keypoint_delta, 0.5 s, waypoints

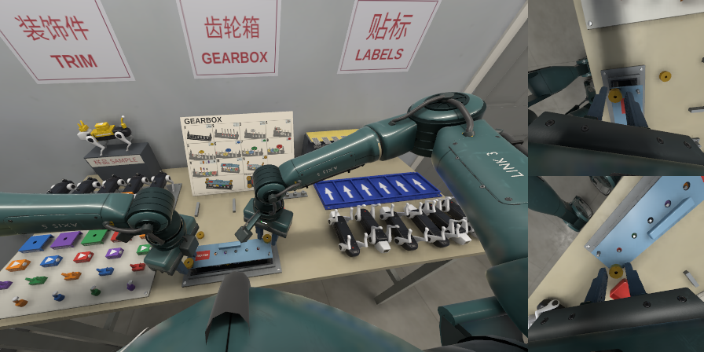R 9 454 251, 0 100 0, -91 0 41, 32. L -191 452 185, -1 100 0, 21 0 98, 31. Base. Head -8 42. Camera 533, 0 67 74, 100 0 0

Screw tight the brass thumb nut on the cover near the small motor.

R500500500499500544501500456 L500501499494499471505500532 B500500500 E500499
